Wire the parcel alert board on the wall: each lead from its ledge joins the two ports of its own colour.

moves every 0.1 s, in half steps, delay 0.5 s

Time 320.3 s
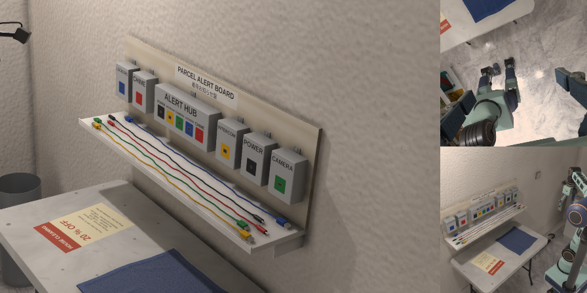C524 R394627543500600499549499413138e308575546

hold
B504500501
B514500505
B527500510
B540500514
B550500517
B558500520
B562500522
B563500522
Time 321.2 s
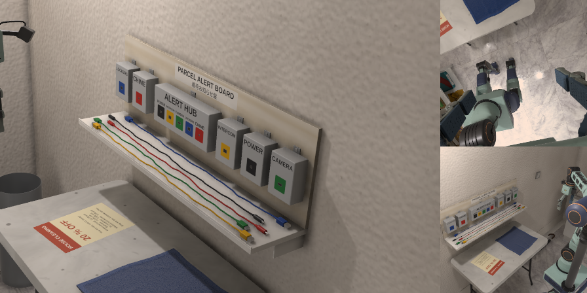C524 R399627547500600499551499414138e313575549

B559500521
B554500519
B546500516
B534500512
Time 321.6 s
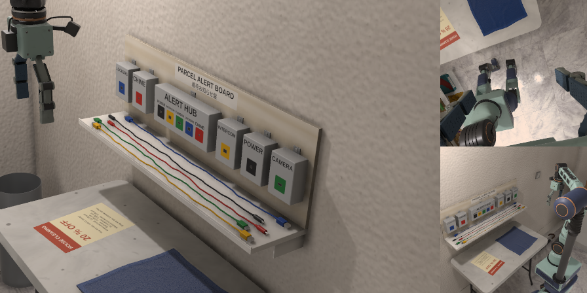C524 R421627564500600499556499417138e334575561

B522500508
B509500503
hold
hold
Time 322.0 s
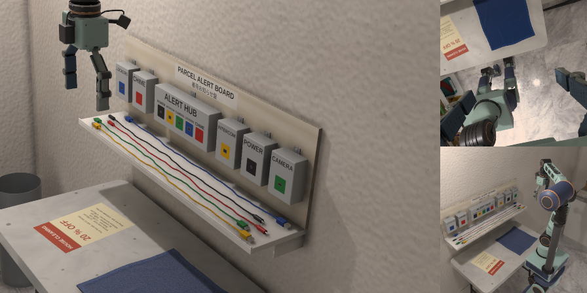C524 R441627583500600499560499420138e354575575

hold
hold
hold
hold
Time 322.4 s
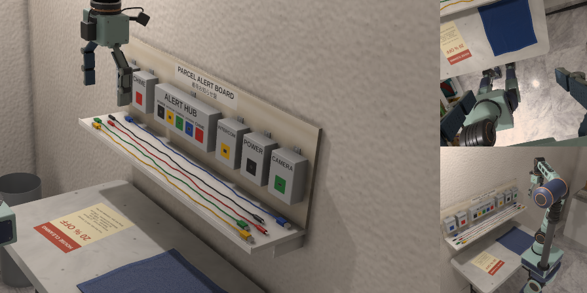C524 R445627588500600499561499421138e359575579

R515512500499508498460
R533524499499518498460
R549536499499526496460
R562544500498532494460
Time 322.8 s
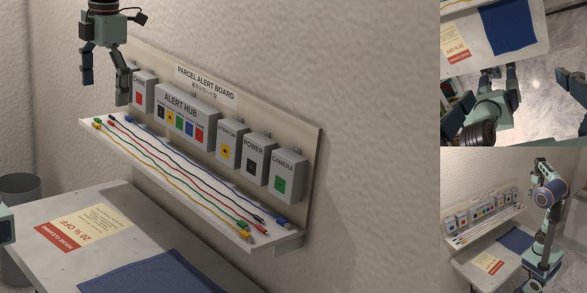C524 R445627588500600499561499421138e359575578

R566548499500536494460
R568548498500536494460
R568548498500536494460
R566548501498536494460
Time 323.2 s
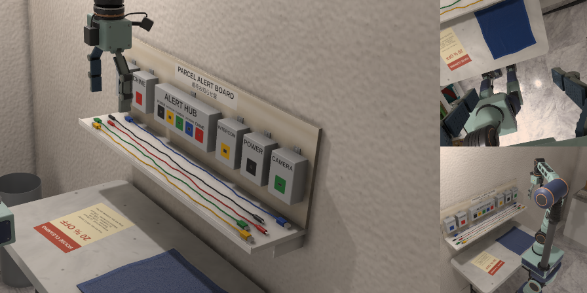C524 R449630588501600499554498416124e361575580

R566548501498536492462
R566548501500536492500
R566548499500536494500
R566548499498536494500
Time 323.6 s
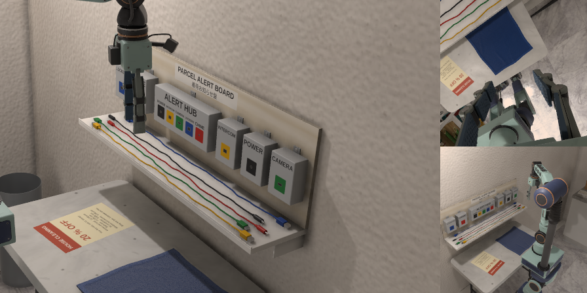C524 R465642587505600498527497404060e374575592

R566548499498536492500
R566548499500536492500
R566548499500536492500
R566548501498536494500
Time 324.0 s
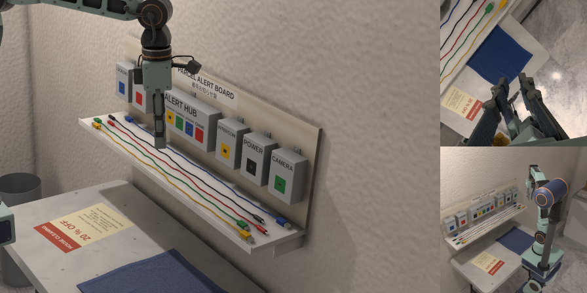C524 R479653588508600495500495400022e387578601

R566548501498536494500
R566548499500536494500
R564548497500534492500
R564548499500534492500
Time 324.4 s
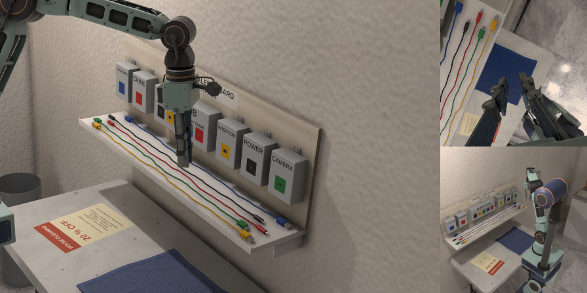C524 R492662587510599493476495403022e397582607

R566548501498536494500
R566548499498536494500
R562548498500534494500
R555546498500530494500
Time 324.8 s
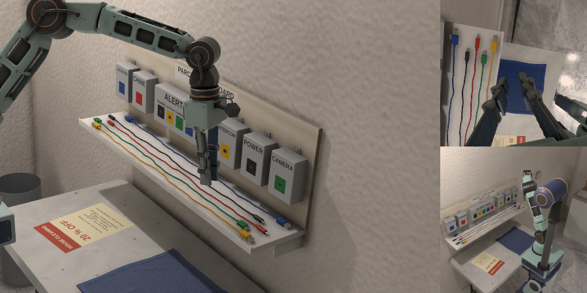C524 R506673587511599489450496413022e411591613

R541544497500520494500
R524538496499510496500
R510520497499504498500
hold
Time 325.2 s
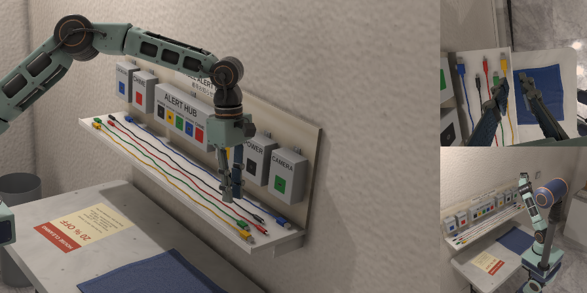C524 R522685587512598485427498432022e428607616

hold
hold
hold
R498518499
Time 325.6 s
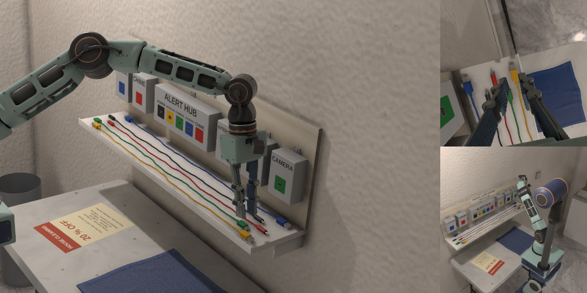C524 R528693587512598483420499440022e434614616

R496536499e500508515
R498544499
R503540497498500499500
R507532496
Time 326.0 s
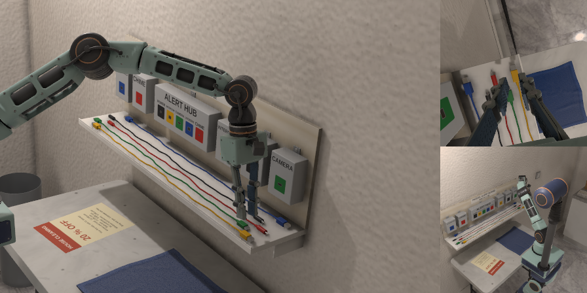C524 R528692587512598483420500440022e434614616

R509524502
R509520502
R507516502
R503508503
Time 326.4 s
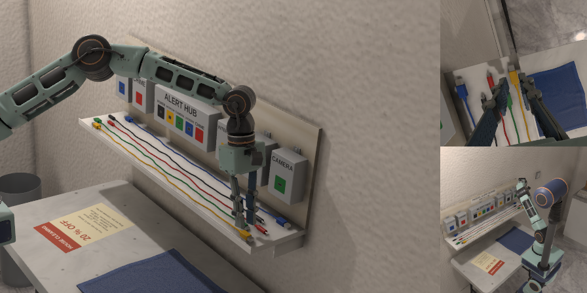C524 R528701586513598483420500440022e435616618

hold
hold
R500500500500500500478
hold
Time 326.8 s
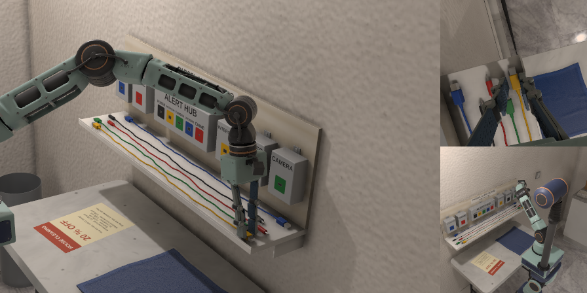C524 R529705587513598482420500440022e436619618

hold
hold
hold
hold
hold
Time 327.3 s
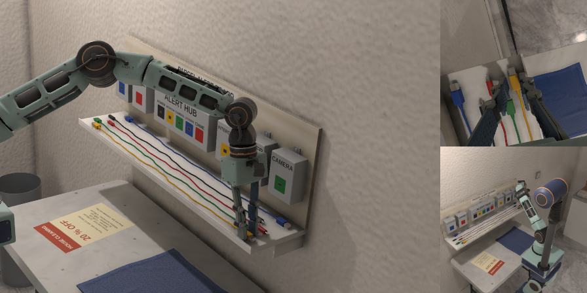C524 R529706587513598482420500440018e436619618

hold
R495478505500498500500
R489458511500494500500
R477460521500484500500
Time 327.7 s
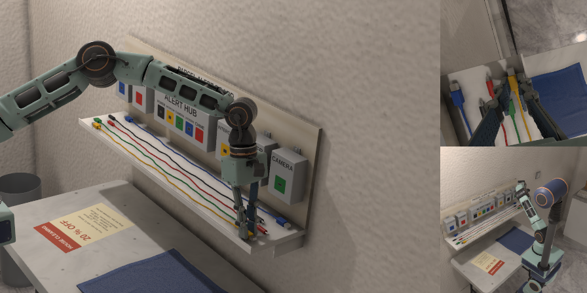C524 R529706587513598482420500440015e436619618

R466480528500474500500
R459494534500466500500
R457500534501464502500
R457504534501464502500
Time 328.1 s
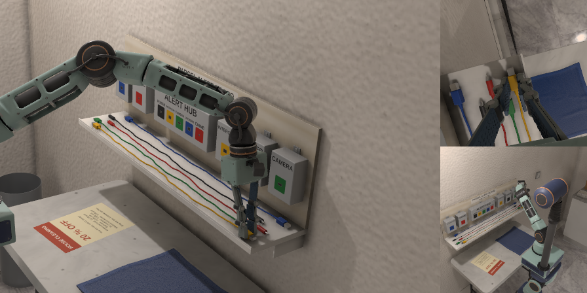C524 R529703588513598482421500439015e434616619

R457504534501464502500
R457502534500464500500
R457502534500462500500
R457502534500462500500
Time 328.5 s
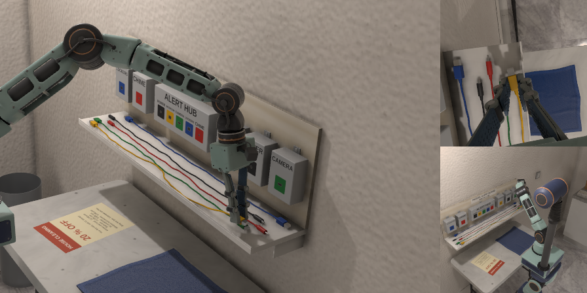C524 R521699594517598486435500424015e425606621

R461502533500464500500
R467498530499464502500
R474492528501464502500
R485486523500464500500
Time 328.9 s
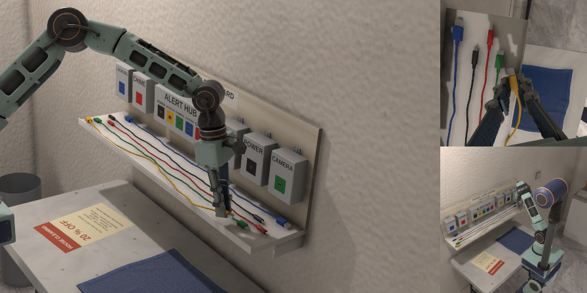C524 R512699601520598491459500409015e416597620

R495480518500464500500
R504474515500462500500
R512470513500462500500
R511468518500464500500
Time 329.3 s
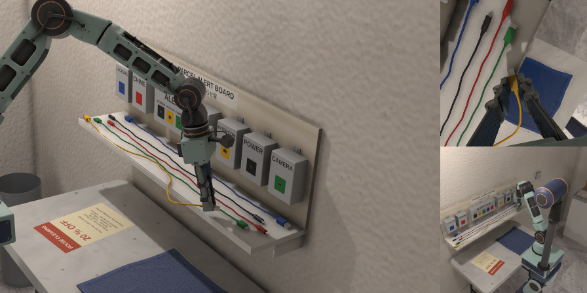C524 R504699608521598496486499401015e410592617

R507466527500464500500
R499462544500464500500
R493460560500464500500
R487458576500464500500e485496512
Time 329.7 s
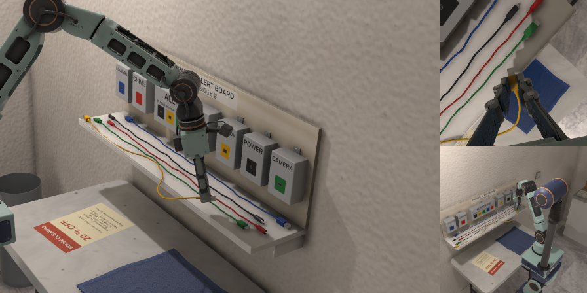C524 R503695612522598502514499401015e408589613

R484460587500466500500
R495472580500476500500
R510486561500484500500
R524498541
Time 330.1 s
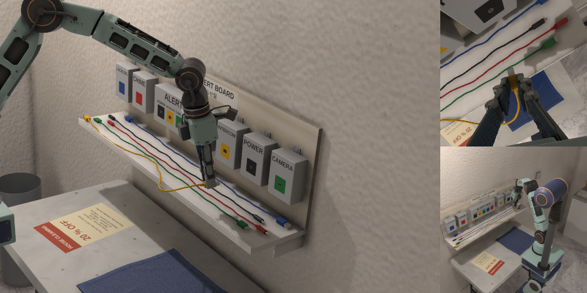C524 R504687619520598508540499408015e407588612

R525502524
R515502510502500499500
hold
R500500500
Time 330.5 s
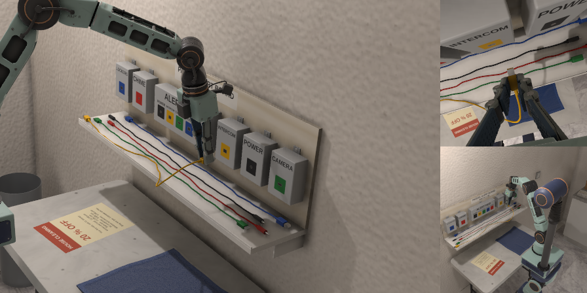C524 R502680636518598511559498419015e406589616

hold
R501500502
R503500505
R508502508
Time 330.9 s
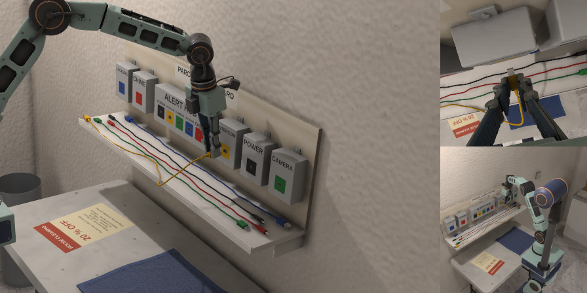C524 R506680641517598512560499420015e409591617

R511502510
R511502510
R511500510
R513500509
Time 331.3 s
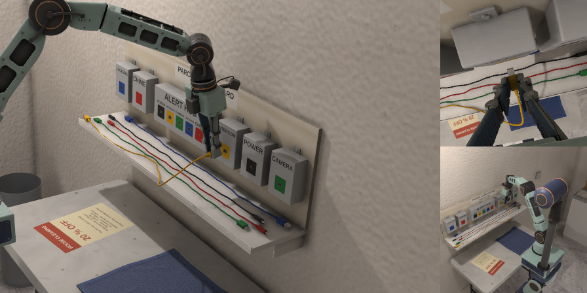C524 R506680641518598512560499420015e409592617

R512500507
R510500506
R510500506
hold
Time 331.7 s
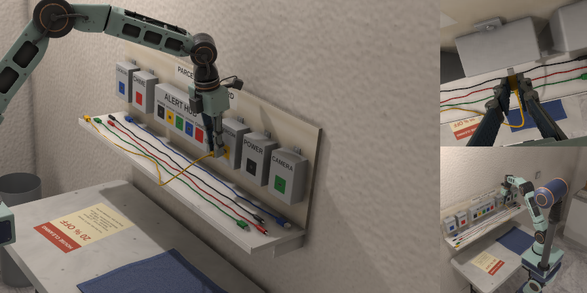C524 R509680644518598512560499420015e412594618

hold
R508500506
R513500509501500498500
R516500512
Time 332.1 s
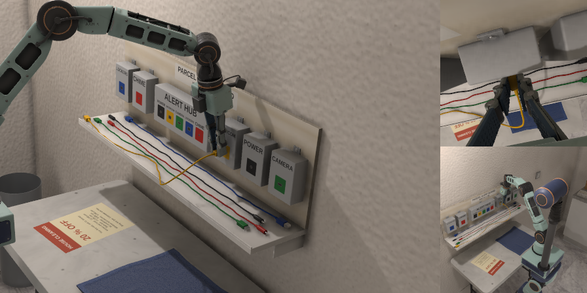C524 R510680645517598512560499420015e413595619

R518500514503500495500
R521502515
R520500513
hold
hold
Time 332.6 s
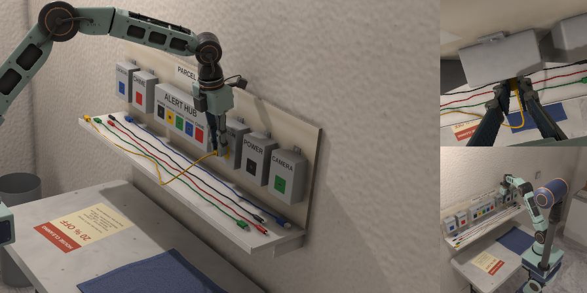C524 R511680645517598512560499420015e415596620

R513500509
R505500505
R502500501501500498500
R500500500
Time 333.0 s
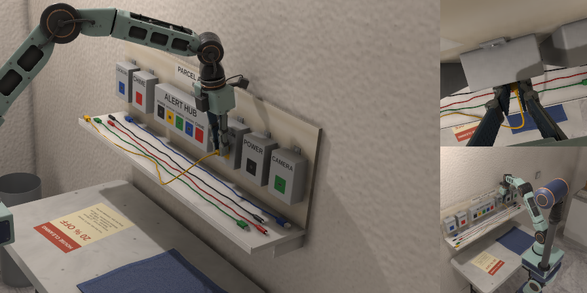C524 R511680646517598512560499420015e416597620

hold
R500500500
hold
hold
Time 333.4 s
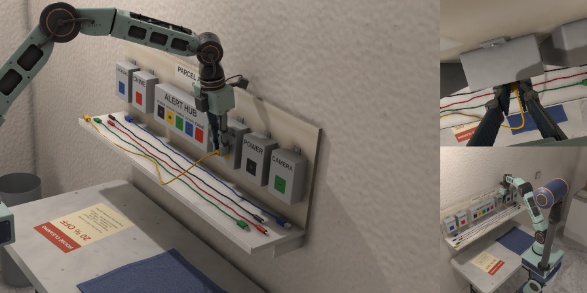C524 R511680646517598512560499420015e415596620

hold
hold
R499500498
hold
hold
R498500499500500500510
R498500499500500500507
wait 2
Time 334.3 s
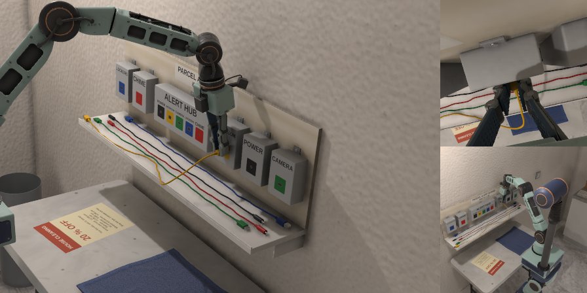C524 R511680646518598513560499420015e414595619

R498488501500498500500
R490464501
R471458516500490500500
R446476546499478502500
R430498571499470504500
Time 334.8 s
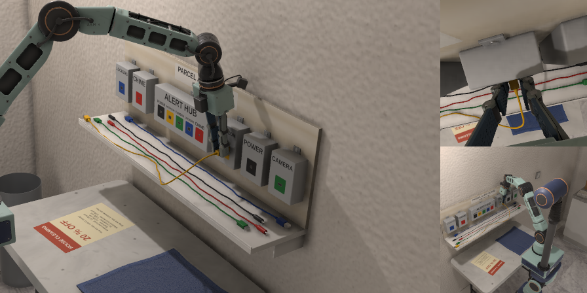C524 R511680645518598513560499420022e414595619

R426510580499468504500
R425512582502466506500
R425514582502466506500
R426512580502466506500
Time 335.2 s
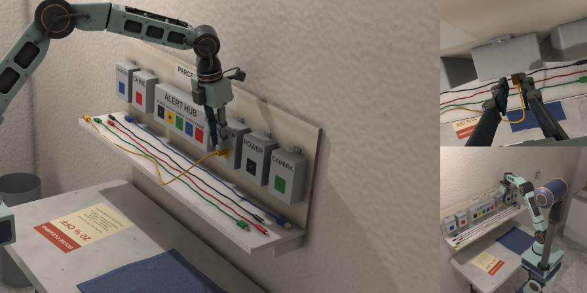C524 R507674648517598514565499424022e409592618

R424514580500466506500
R424514580499466504500e482502524
R423514583501464504500e484502525
R423512583502464506500e488504524
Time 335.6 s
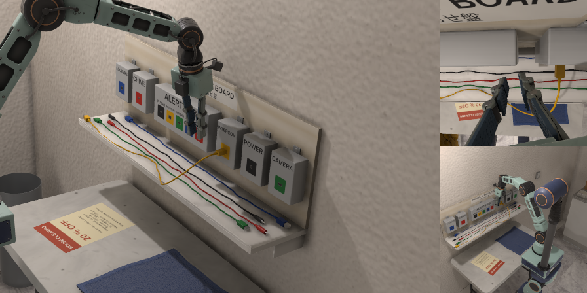C524 R490676665510598517581502442022e403589620

R426512580502466506500
R425514582502466506500
R422514581501466504500
R426512580501466504500
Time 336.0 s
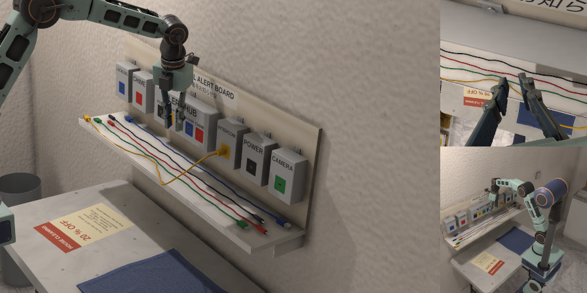C524 R474679682502598518593504465022e399589625

R425512582502466506500
R426512580502466506500
R424514580502466506500
R426514580501466504500
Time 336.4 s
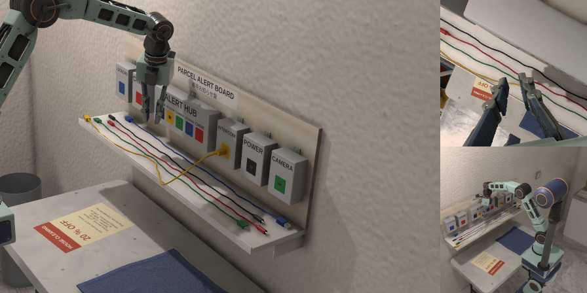C524 R457681699494598518599508490022e397591631

R426514580501466504500
R424512580502466506500
R426512580502468506500
R428514577501468504500
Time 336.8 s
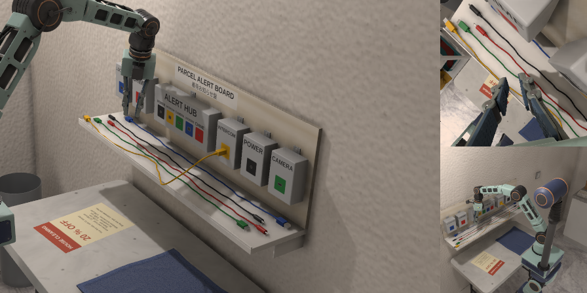C524 R440684717486598516598512516022e397596639

R429516575501468504500
R441520559503476503500
R463526539503484503500
R480522518
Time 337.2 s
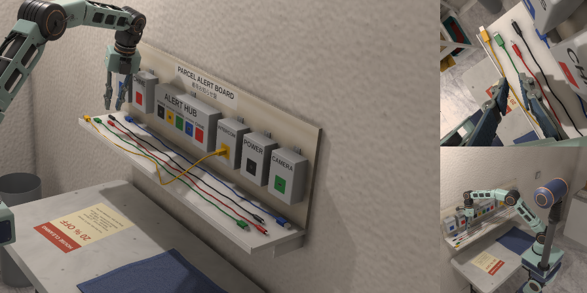C524 R424687734479597511590515540022e397607651

R493510506
R500500500500500500500
hold
hold
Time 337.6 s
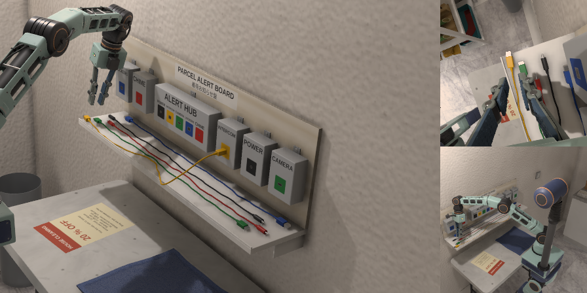C524 R409691748475597506580517558022e396619662

R490516511500508500500
R481530522500516500500
R477542523500518500500
R480542518502514499500
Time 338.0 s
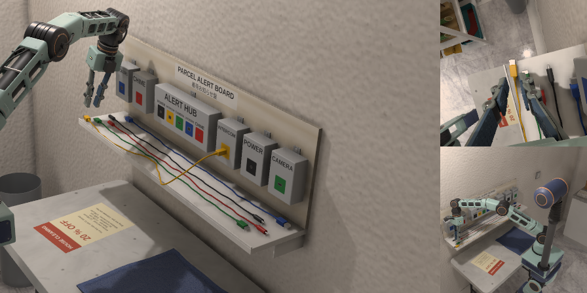C524 R408693750474596506579517559022e395620663

R488538509502508499500
R492532502
R502520491e493492498
R508506485
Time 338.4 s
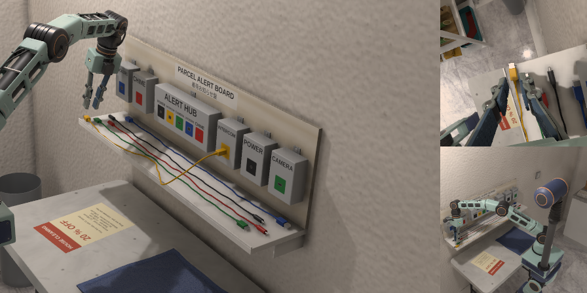C524 R405698752474596508583518553022e394622664

R514502490501500496500
R513502501504500493500
R505502503504500491500
R500502500504500491500
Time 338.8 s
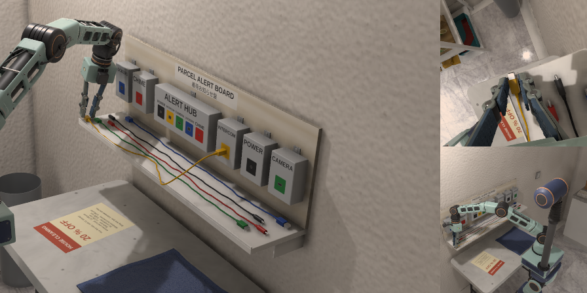C524 R403706754475596510585517549022e392621664

R500502500504500493500
R500502500504500493500
R500502500504500493500
R498502501504500493500
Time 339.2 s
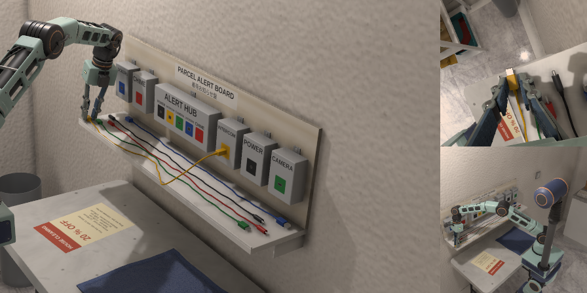C524 R405706752478597512586513550022e391618663

R498502501504500493500
R498504501504500493500
hold
R500502500
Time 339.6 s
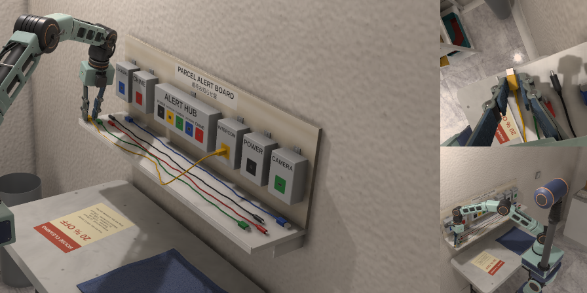C524 R405706752484598515586506550022e388614661

hold
R500502500500500500478
hold
hold
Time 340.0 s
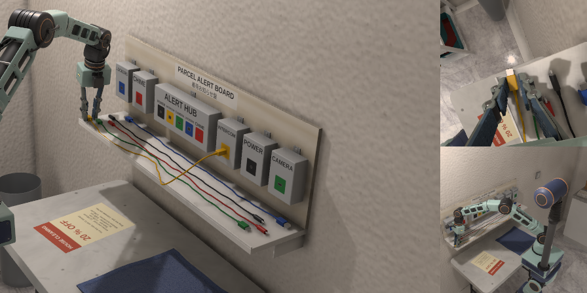C524 R405706752489598518587500550022e386611659

hold
hold
hold
hold
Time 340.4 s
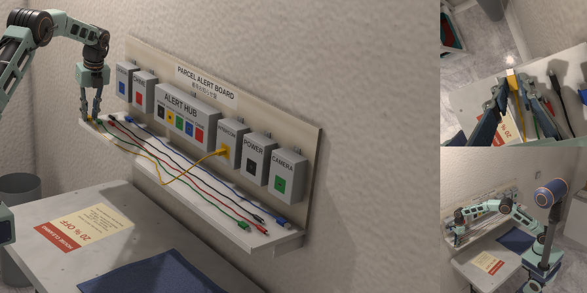C524 R405706752490598518587500550016e386611659

hold
hold
hold
hold
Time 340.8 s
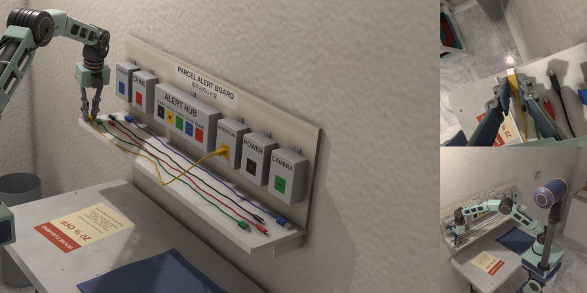C524 R405706752489598518587500550015e386611659

R501502502
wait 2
R505480495500502500500
R510458485500506500500
R523454469500516500500
R536466455500526500500
R545478451500534500500
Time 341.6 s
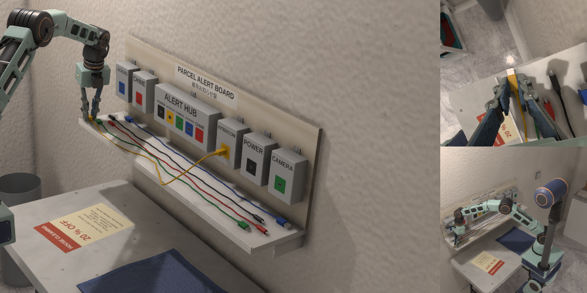C524 R405706752489598518587500550015e386611660

R546482448498536501500
R546486446498536501500
R546488446498536501500
R546486446500538500500
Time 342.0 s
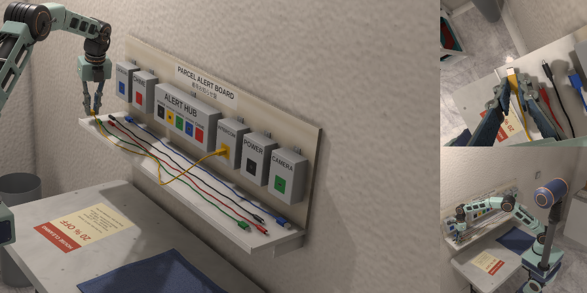C524 R408699748491598519590500543015e386606656

R548486446500538500500
R546486446498536501500
R546486446498536501500
R546486446498538501500
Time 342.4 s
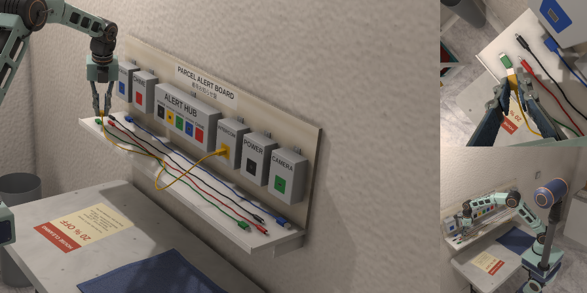C524 R420695735497598521599500514015e385596646

R546486446500538500500
R546486448500536500500
R548486446498536501500
R546486446498536501500
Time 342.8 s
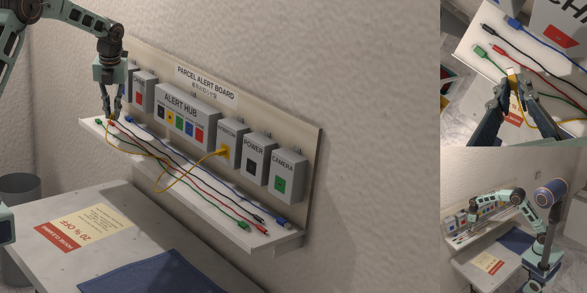C524 R430692723502598521599501485015e384591639

R546486446500536500500e492490486
R546486446500536500500
R546486446498538501500
R546486446498538501500
